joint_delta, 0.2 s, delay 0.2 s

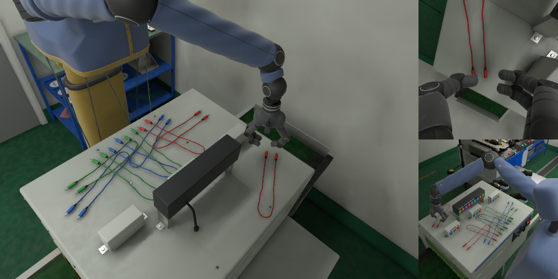R joints 111 0 -127 76 -53 22 -35, 907 122 92, 12 5 -99, -91 -40 -13, 36, tips 0 -30 159, 15 28 160, -15 28 160. Torso joints 933. Base. Camera 1172 -601 887, -40 54 -74, 74 67 9

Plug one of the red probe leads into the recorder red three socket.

R469480488471526484458501t500500500 B500500500
